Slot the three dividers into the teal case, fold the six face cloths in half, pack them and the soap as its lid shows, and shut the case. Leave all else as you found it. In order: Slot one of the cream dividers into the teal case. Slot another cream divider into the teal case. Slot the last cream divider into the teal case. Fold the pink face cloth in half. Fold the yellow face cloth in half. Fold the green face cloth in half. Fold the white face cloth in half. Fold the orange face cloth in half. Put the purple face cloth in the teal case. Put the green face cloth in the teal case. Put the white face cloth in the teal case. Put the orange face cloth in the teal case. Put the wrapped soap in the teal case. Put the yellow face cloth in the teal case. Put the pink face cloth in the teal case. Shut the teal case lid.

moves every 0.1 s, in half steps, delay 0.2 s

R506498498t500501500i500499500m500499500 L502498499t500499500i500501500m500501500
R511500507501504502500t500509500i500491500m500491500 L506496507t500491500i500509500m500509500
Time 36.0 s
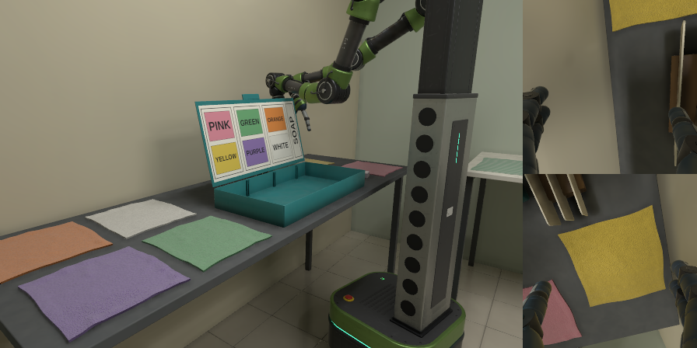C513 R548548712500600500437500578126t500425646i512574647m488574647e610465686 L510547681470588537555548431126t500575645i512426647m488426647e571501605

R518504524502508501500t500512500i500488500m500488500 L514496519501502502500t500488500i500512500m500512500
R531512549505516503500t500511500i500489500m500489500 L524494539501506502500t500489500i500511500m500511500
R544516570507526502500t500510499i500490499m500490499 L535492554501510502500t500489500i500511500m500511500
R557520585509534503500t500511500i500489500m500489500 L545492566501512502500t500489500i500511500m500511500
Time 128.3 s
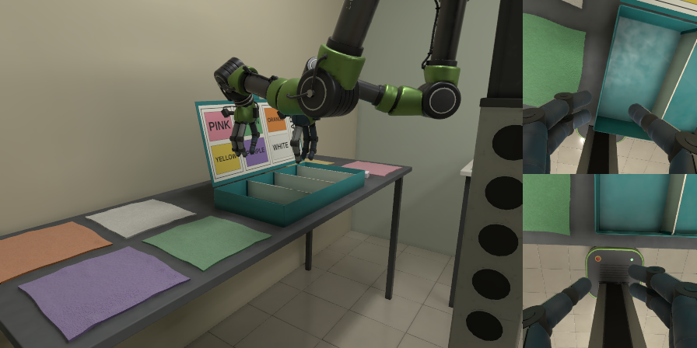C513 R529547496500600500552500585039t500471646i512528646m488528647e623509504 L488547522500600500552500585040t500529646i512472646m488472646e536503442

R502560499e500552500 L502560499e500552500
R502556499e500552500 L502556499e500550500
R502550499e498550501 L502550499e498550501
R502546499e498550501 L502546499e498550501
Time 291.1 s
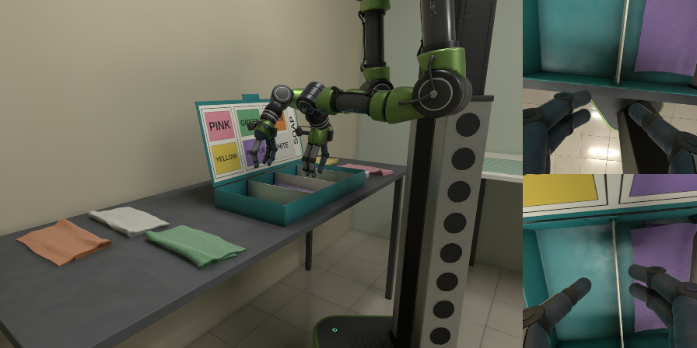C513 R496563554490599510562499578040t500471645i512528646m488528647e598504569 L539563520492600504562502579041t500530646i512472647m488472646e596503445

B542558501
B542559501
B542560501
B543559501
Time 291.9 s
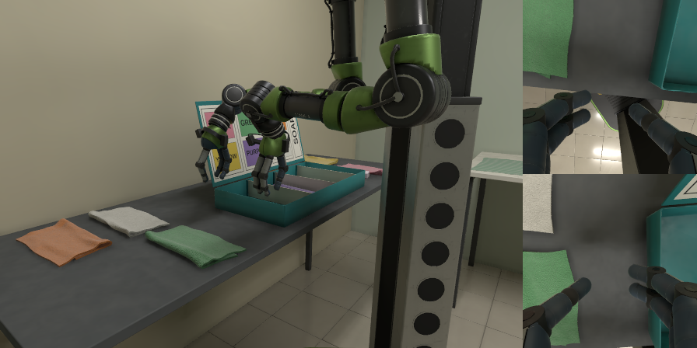C513 R461563507490599510562498579040t500471645i512528646m488528647e565504527 L504563474492600504562502579041t500530646i512472647m488472646e563503403

B534548501
B532544501
B529539500
B525534500
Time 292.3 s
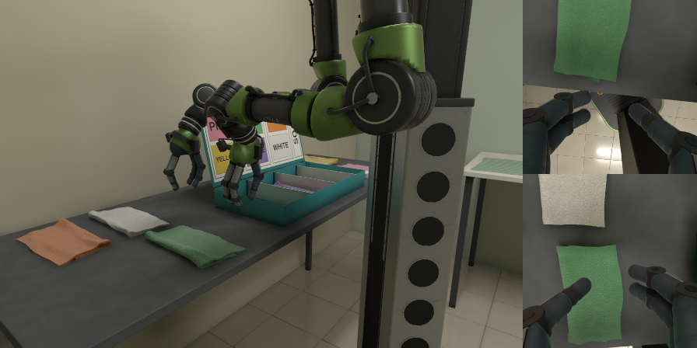C513 R444563486490599510562498579040t500471645i512528646m488528647e549504505 L487563452492600504562501579041t500530646i512472647m488472646e547503381

B521529500
B517524501
B512517501
B507511500
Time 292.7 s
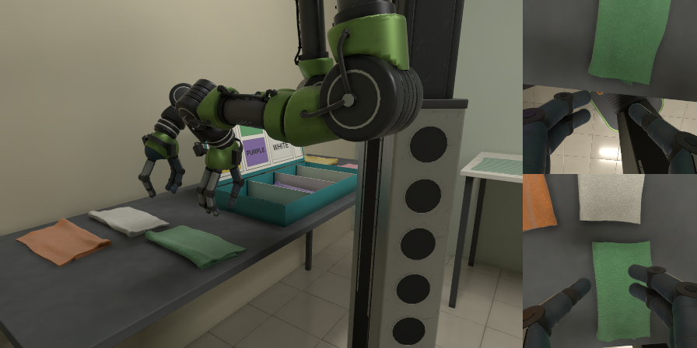C513 R433563471490599510561498579040t500471645i512528646m488528647e536504488 L476563437492600504561501579041t500530646i512472647m488472646e534503364

B503505500
hold
hold
hold
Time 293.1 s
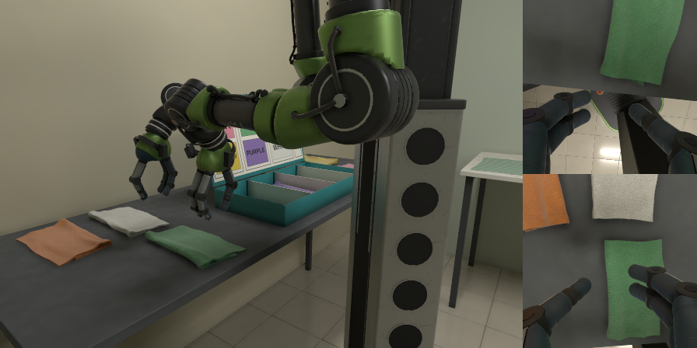C513 R431563468490599510561498579040t500471645i512528646m488528647e534504485 L474563434492600504561502579041t500530646i512472647m488472646e532503361

hold
hold
hold
hold
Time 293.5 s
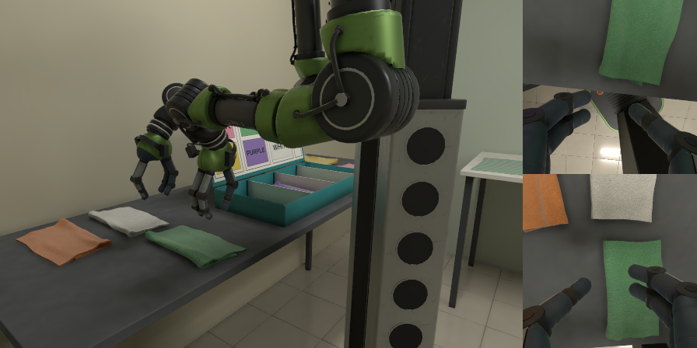C513 R431563468490599510561498579040t500471645i512528646m488528647e534504485 L474563435492600504561502579041t500530646i512472647m488472646e532503361

hold
R497512503497500497500 L489512505498500499500
R491528505494502493500 L475528507496502495500
R483552505490502488500 L454552514494502493500
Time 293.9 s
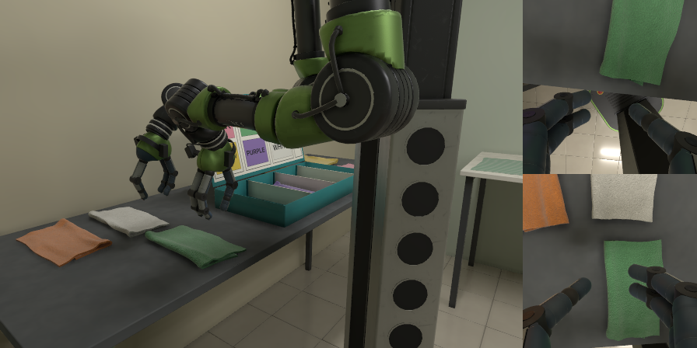C513 R431563468490599510561498579040t500471645i512528646m488528647e533504485 L474563435492600504561502579041t500530646i512472647m488472646e531503361

R477570507489502484500 L444570516493502492500
R479580506490502486500 L448582515493502492500
R483582507491502490500 L460582512494502493500
R492574502494502493500 L479574506
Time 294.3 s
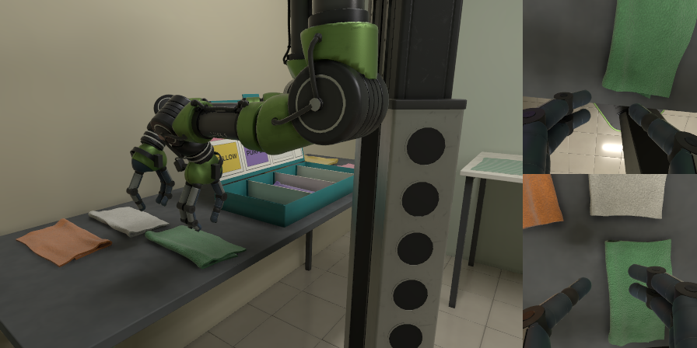C513 R428574469498600504562498578040t500471645i512528646m488528647e525505484 L465574437497600500562502578041t500530646i512472647m488472646e522504370

R498566501 L492566502
R504560499 L500562500
R504558499 L502558499
R502548499 L502548499
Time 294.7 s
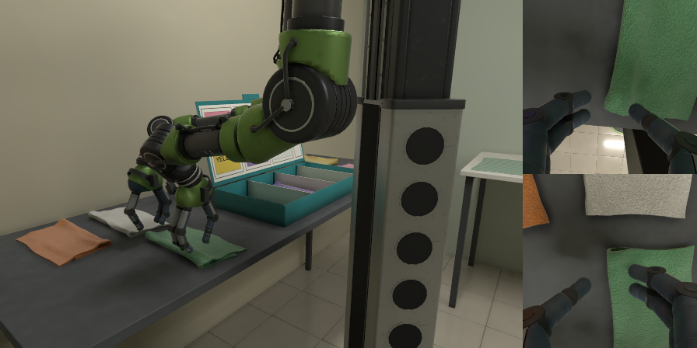C513 R426587470502600501563498578040t500471645i512528646m488528647e519505484 L462587438499600498563502578041t500530646i512472647m488472646e517505374

R500536500 L500536500
R502524499 L502524499
R502516499 L502516499
R502508499
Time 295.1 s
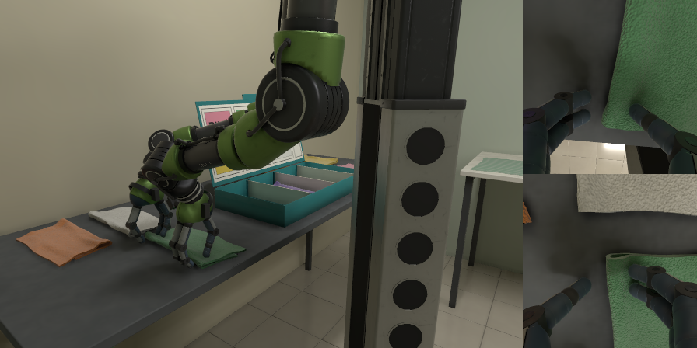C513 R426594470501600501563498578040t500471645i512528646m488528647e517505484 L462594438499600498563502578041t500530646i512472647m488472646e514504376

L501506498
Ri500500501
R502504499t500502500i500498501m500498500 Lt500499500
Rt500506499i500497500m500496500 Lt500494499i500504499m500504499
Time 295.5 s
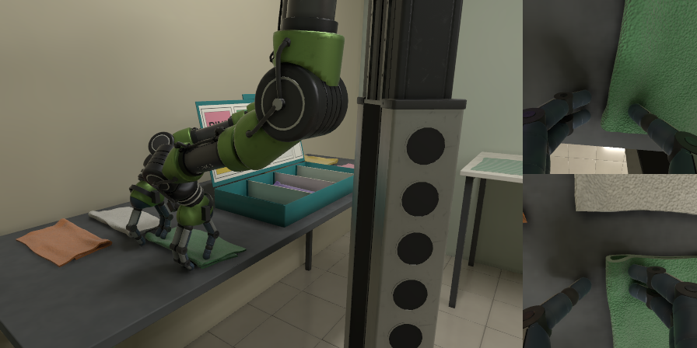C513 R426595470501600502563498578040t500471645i512528646m488528646e516504484 L462595438499600499563501578040t500529645i512472647m488472646e514504376

Rt500502500i500498500m500498500 Lt500498500i500502500m500502500
Rt500507498i500494499m500494499 L501504498t500493498i500506499m500505499
Rt500500501i500497500m500497500 Lt500501500i500502500m500502500
Rt500504499m500496499 Lt500494499i500504499m500504499
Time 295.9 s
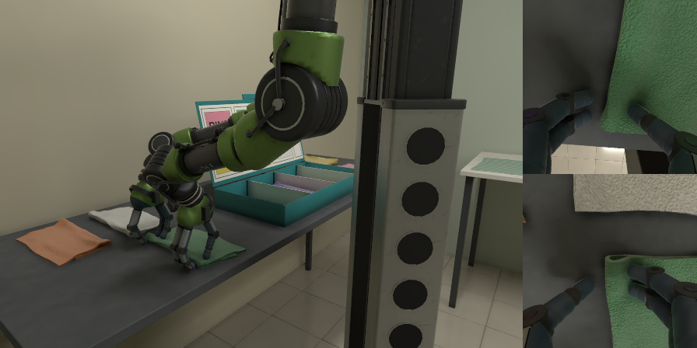C513 R427595470502600502563498578034t500475645i512527646m488527646e516504484 L462595439499600499563501578036t500527645i512474646m488474646e514504376

Rt500498501m500498501 Lt500485496i500510498m500510498
Rt500505499i500496500m500496500 Lt500499500i500501500m500501500
Rt500511497i500491498m500491498 Lt500490498i500507499m500507499
Rt500501500i500499500m500498500 Lt500505503i500495502m500495502
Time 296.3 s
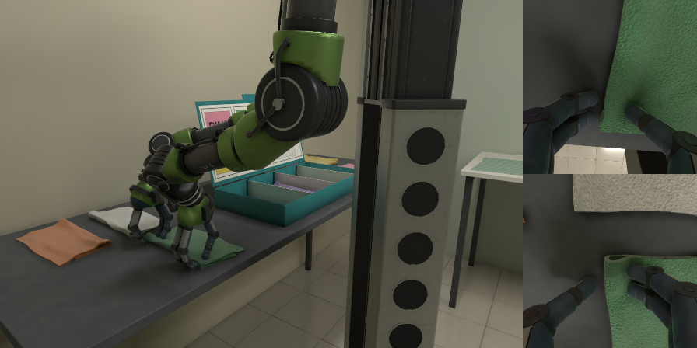C513 R427595470502600502563498578032t500477645i512526646m488526647e516504484 L462595439499600499563501578022t500521643i512481645m488481645e514504376

Rm500500501 Li500497501m500497501
Rt500499501i500498500m500498500 Lt500498500i500501500m500501500
Rt500496501i500498501m500497500 Lt500502501i500499500m500499500
Rt500502500i500498500 Lt500500501i500501501m500501501
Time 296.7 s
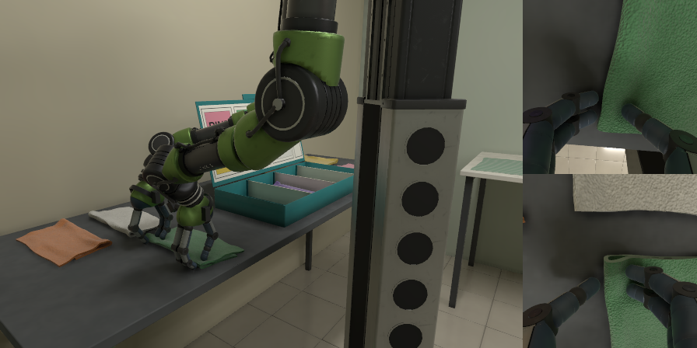C513 R427595470502600502563498578029t500480645i512526646m488525647e516504484 L462595438499600499563502578025t500521645i512479646m488479646e514504376

Rt500511496i500490498m500489497 Lt500497500i500502500m500502500
Rt500500501i500495500m500495500 Lt500500501i500501500m500501500
Ri500500501m500501500 Lt500495499i500505499m500505499
Rt500504499i500494499m500494499 Lt500499501i500501500m500501500
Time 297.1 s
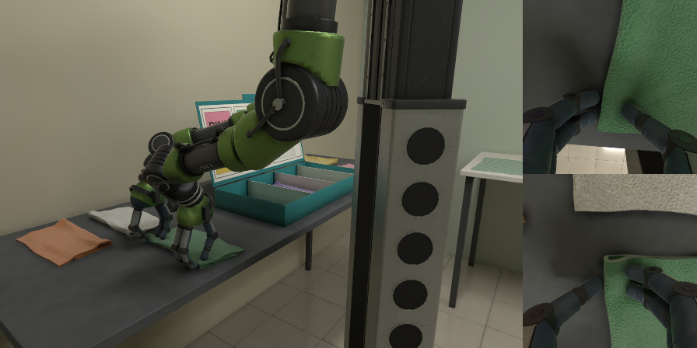C513 R427595470502600502563498578020t500486643i512523646m488523646e516504484 L462595439499600499563502578022t500520645i512481646m488480646e514504376

Rt500499500i500497500m500497500 Lt500493498i500506499m500505499
Ri500499500 Lt500484494i500512496m500511496
Rt500502499i500496499m500496499 Lt500480492i500514495m500514495
Rt500515494i500488496m500488496 Lt500487495i500509497m500509497
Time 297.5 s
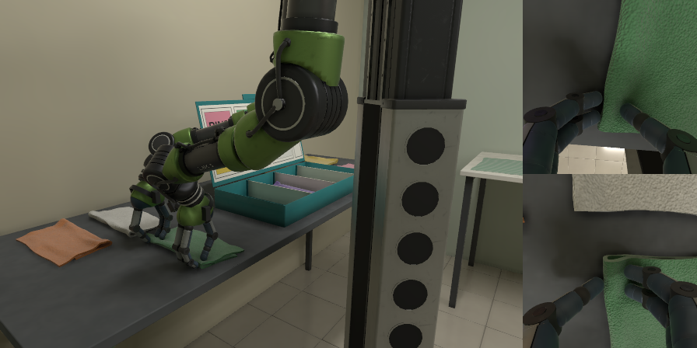C513 R427595470502600502563498578023t500483644i512524646m488523646e516504484 L462595439499600499563502578012t500515643i512487645m488486645e514504376

Rt500525488i500479493m500480493 Lt500496500i500503500m500504500
Rt500523487i500478492m500478492 Lt500500501i500501501m500502501
Rt500485506i500502503m500503503 Lt500501502i500500501m500501501
Rt500493505i500502502m500502502 Lt500501501
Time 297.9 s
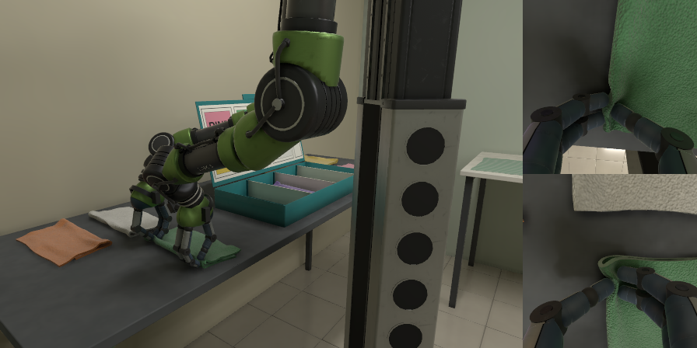C513 R427595470502600502563498578000t500498638i512514643m488514643e516505484 L462595438499600499563502578003t500510642i512490644m488489644e514505376

Rt500500502i500497500m500497500 Lt500502501i500499500m500501500
Rt500511496i500494498m500494498 Lt500504501i500498500m500499500
Rt500517491i500487495m500487495 Lt500504502i500497501m500498501
Rt500514493
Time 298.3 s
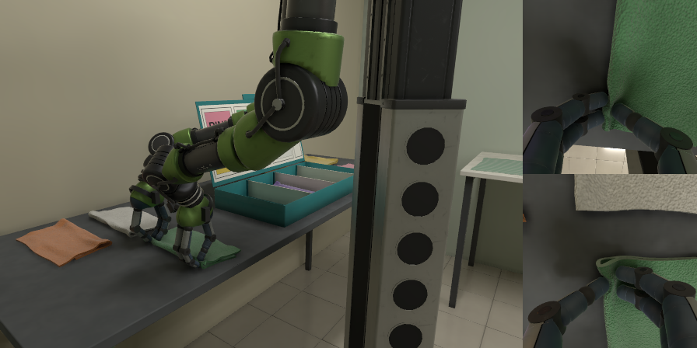C513 R427595470501600502563498578002t500494641i512514644m488513644e516504484 L462595438498600499563502578005t500511643i512489645m488488646e514504376

Rt500517490i500483493m500484493 Lt500500502i500503501m500503500
Rt500518490i500483493m500483493 Lt500500502m500505500
Rt500518489i500483493 Lt500499502i500504500
Ri500483493m500483493 Lt500498501i500505500m500505500
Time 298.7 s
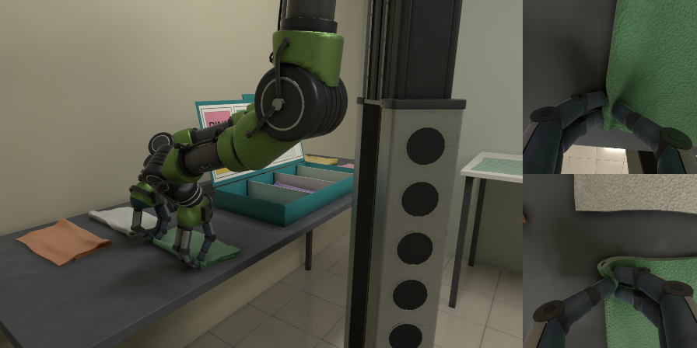C513 R427595470501600501563498578000t500497640i512512644m488511644e516504484 L462595438499600499563502578005t500510644i512489647m488488647e514504376

Lt500497501i500506500m500506500
Rm500482493 Lt500501500m500507499
Lt500501500i500508499m500508499
Li500509498m500504498
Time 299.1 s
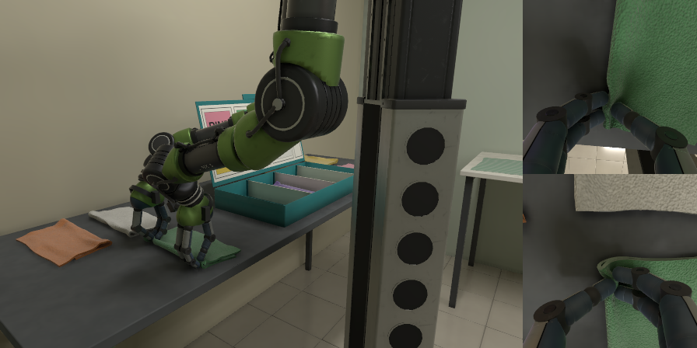C513 R426595470501600501563498578000t500497640i512511644m488511644e516504484 L462595438499600499563502578003t500510645i512491648m488489648e514504376

Rt500519489i500483493m500482492 Li500506498m500504498
Lt500489495i500511494m500513494
Ri500483492 Lt500478488i500520489m500521489
Rt500519488i500482492 Lt500471482i500526485m500528485
hold
Lm500526486
hold
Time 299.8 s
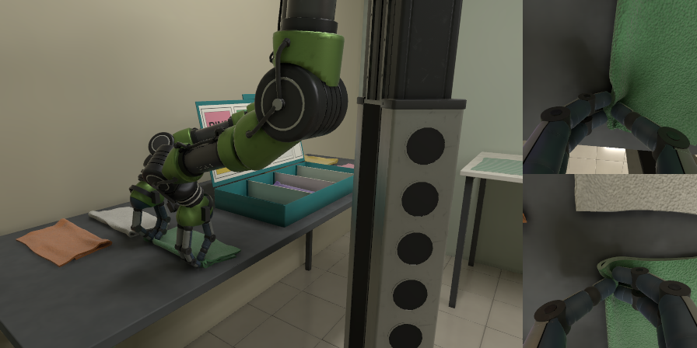C513 R426595470501600501563498578000t500497641i512511644m488511644e516504484 L462595438499600499563502578000t500509644i512494647m488492647e514504376

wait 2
R502498499 L502498499
R502492499 L502492499
R502486499 L502484499
R502478499 L502478499
R502472499 L504474499
R504468499 L504470499
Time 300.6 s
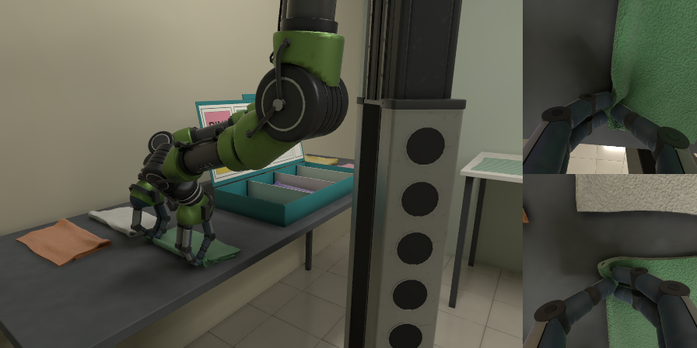C513 R426593470501600501563498578000t500497641i512510644m488511644e517505484 L462593438499600499563502578000t500509644i512495647m488493647e515505376

R502466499 L502468499
R502466499 L502466499
R500468500 L500468500
R500472500 L502472499
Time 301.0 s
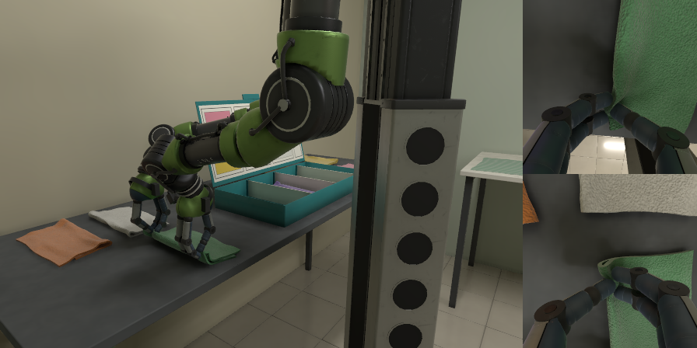C513 R427588470501600501563498578000t500497641i512510644m488511644e519505484 L462588438498600499563502578000t500509644i512495647m488493647e517505374

R502482499 L502482499
hold
hold
hold
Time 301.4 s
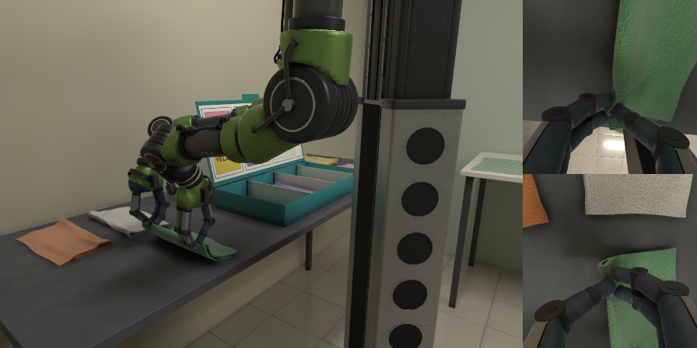C513 R426584470501600501563498578000t500497641i512510644m488511644e520505484 L462584438498600499563502578000t500509644i512495647m488493647e517505374

R502488501501500502500 L502488501
R503476503503500503500 L505476503
R506460505504500505500 L508460506502500501500
R508448506506500507500 L511450507
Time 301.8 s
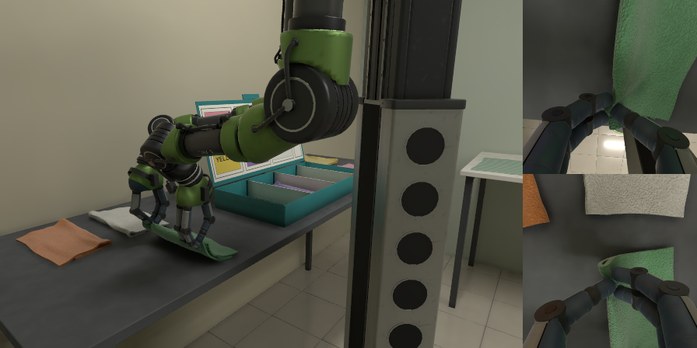C513 R427582470500600502563498578000t500497641i512510644m488511644e521505484 L462582439498600499563502578000t500509644i512495647m488493647e518505374

R508442506507500508500 L509442510503500503500
R510440505507500508500 L509440508503500503500
R508438506507500508500 L509438508503500503500
R508438506507500508500 L509438508503500503500
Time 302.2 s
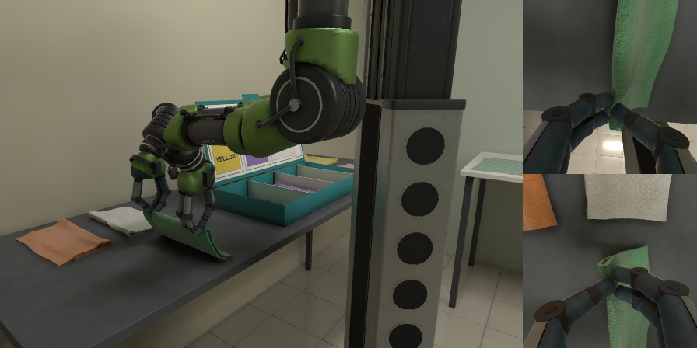C513 R428573471496600505563498578000t500497641i512510644m488511644e526504484 L464573440497600500563502578000t500509644i512495647m488493647e520505372

R506438505509500510500 L509438508504500505500
R506440505509500510500 L509440508504500505500
R506438507510500512500t500520488 L509440508504500505500
R506438507510500512500 L509438510504500505500
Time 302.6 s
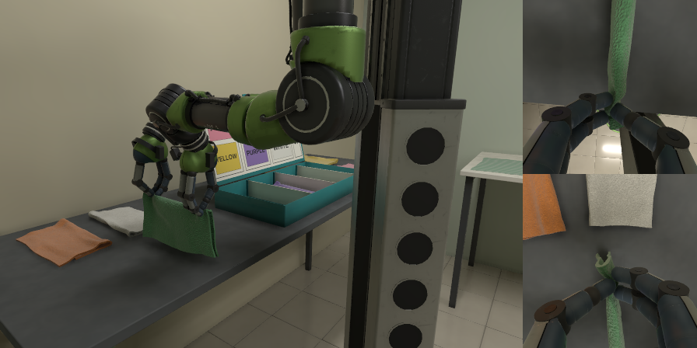C513 R428562472490599510563498578000t500497641i512510644m488511644e531504484 L465562442494600502563502578000t500509644i512495647m488493647e522504370

R506438507510500512500 L507438510506500505500
R504438505510500512500m500481492 L507438510506500507500
R504440505510500514500 L505440509506500507500
R504442507510500514500m500481491 L505440509504500507500
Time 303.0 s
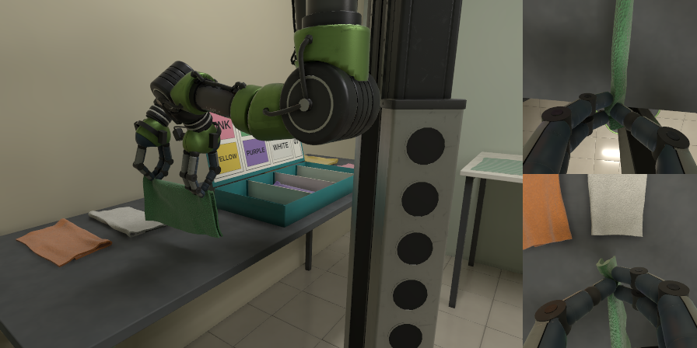C513 R429552473483597515563498578000t500498641i512510644m488511644e535503485 L466552443491599505563502578000t500509644i512495647m488493647e523504369

R504450505510500512500i500482491 L504450507504500505500
R503462503507500508500 L504462505504498505500
R502478501 L505478503
hold
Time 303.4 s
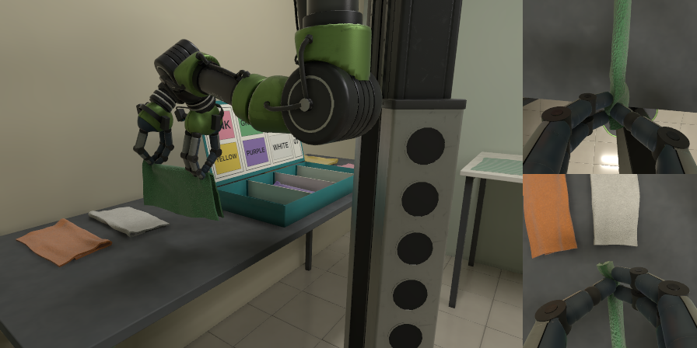C513 R429543474477595521563499578000t500498641i512510644m488511645e538503486 L466543445487599508562502578000t500509644i512495647m488493647e523504368

hold
hold
hold
hold
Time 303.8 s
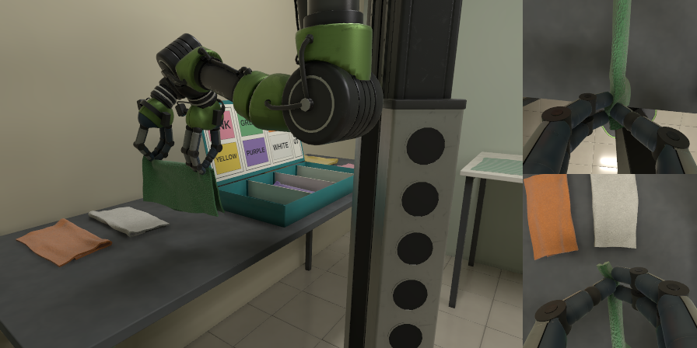C513 R429542475476595521563499578000t500498641i512510644m488511645e538503486 L466541445487599508562502579000t500509644i512495647m488493647e523504368

hold
hold
hold
hold
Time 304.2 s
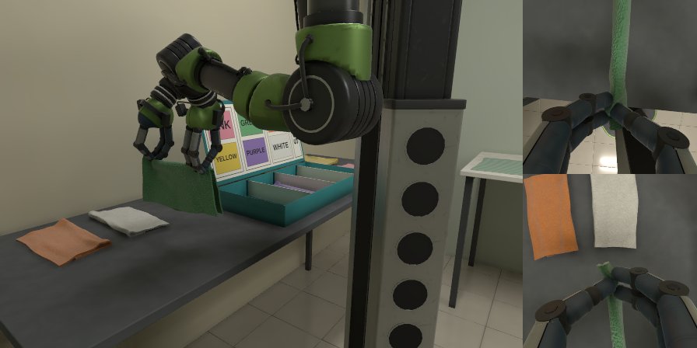C513 R429542475476595521563499578000t500498641i512510644m488511645e538503486 L466542445487599508562502579000t500509644i512495647m488493647e523504368

hold
hold
hold
B499499500
B496495500
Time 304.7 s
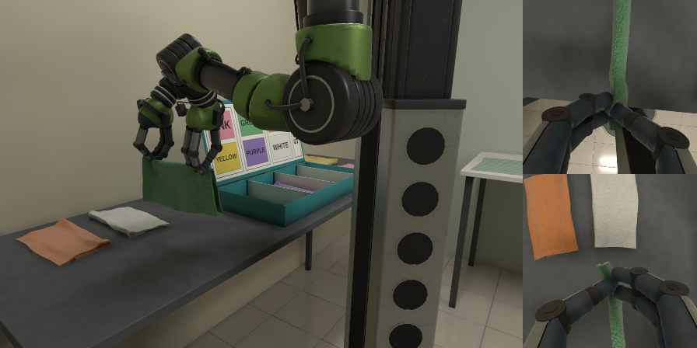C513 R429542475476595521563499578000t500498641i512510644m488511645e538503486 L466542445487599508562502579000t500509644i512495647m488493647e523504368

B492488500
B487481500
R506498507501500502500 B481475500
B476468499
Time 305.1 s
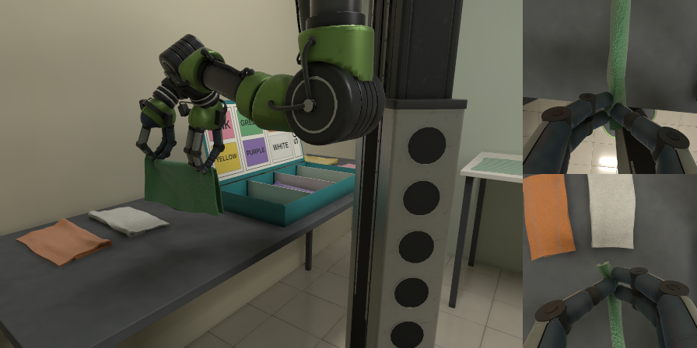C513 R432542478476595522563498578000t500498641i512510644m488511645e542503490 L469542449487599508562502579000t500509644i512495647m488493647e527504372

B472462499
B469457500
B465453500
B463449499
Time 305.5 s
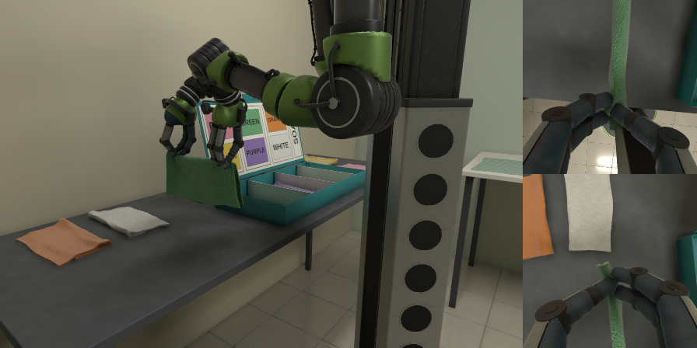C513 R444541494476594522563498577000t500498641i512510644m488511645e554503506 L481541465487599508562502578000t500509644i512495647m488493647e538504388

B461446499
B459444500
B457442500
B457442499
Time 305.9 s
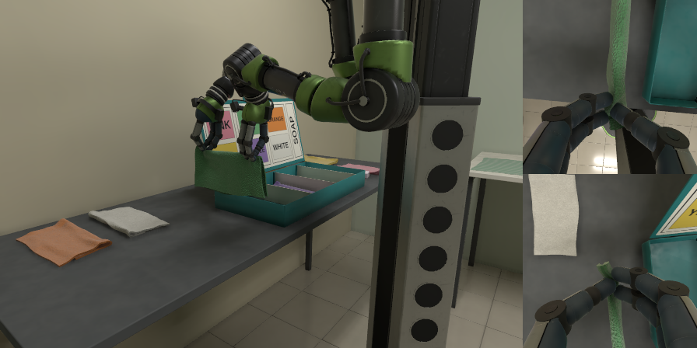C513 R459541514476595522563498577000t500498641i512510644m488511645e566503522 L496542484487599508562502578000t500509644i512495647m488493647e551504404

B458443499
B459444499
B460445499
B462449500
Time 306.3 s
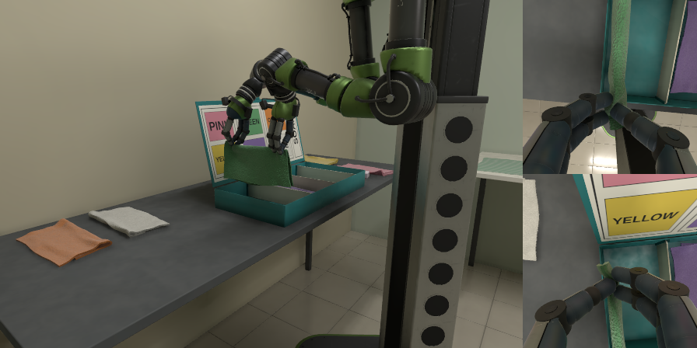C513 R481541541476595522563499577000t500498641i512510644m488511645e590503552 L517541512487599508562502578000t500509644i512495647m488493647e574504434

B465453500
B469457499
B473462499
B477468500
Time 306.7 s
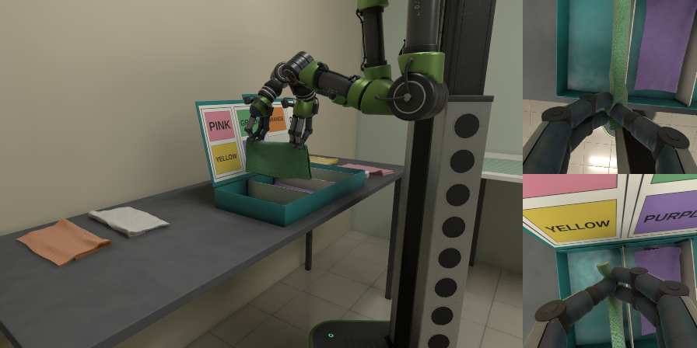C513 R497541562476595522564499577000t500498641i512510644m488511645e606503572 L533541532486599508562502578000t500509644i512495647m488493647e590504454

R497500497 B481474500
B486481500
B491488500
L498500494 B496495500
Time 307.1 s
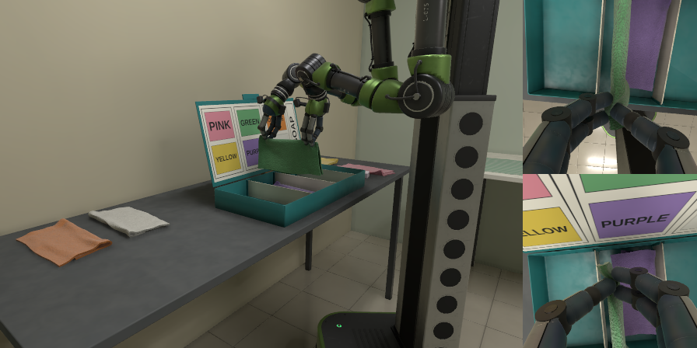C513 R505541573476595522564499577000t500498641i512510644m488511645e614503583 L542541544486599508562502578000t500509644i512495647m488493647e598504466

hold
hold
hold
hold
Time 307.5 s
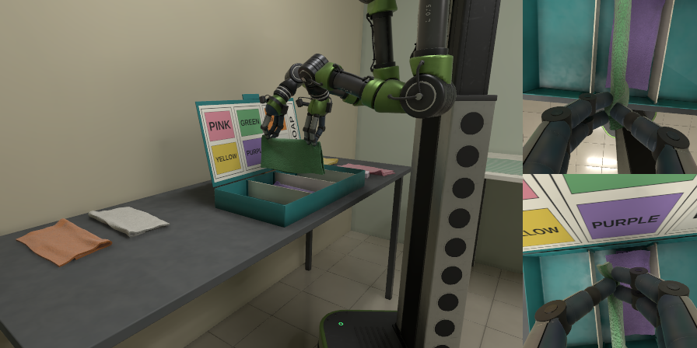C513 R506541574476595522564499577000t500498641i512510644m488511645e615503584 L543542544487599508562502578000t500509644i512495647m488493647e600504467

hold
hold
hold
hold
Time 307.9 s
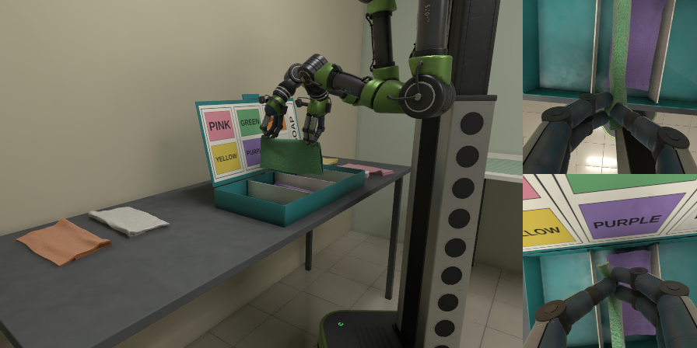C513 R506541574476595522564499577000t500498641i512510644m488511645e615503584 L543542544487599508562502578000t500509644i512495647m488493647e599504467

hold
hold
hold
hold
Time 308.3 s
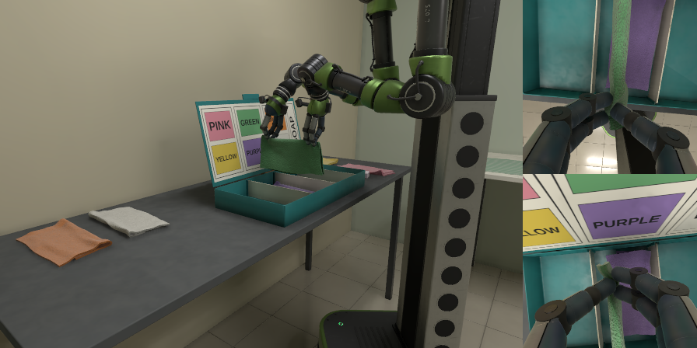C513 R506542574476595522564498577000t500498641i512510644m488511645e615503584 L543542544487599508562502578000t500509644i512495647m488493647e599504467

hold
hold
hold
hold
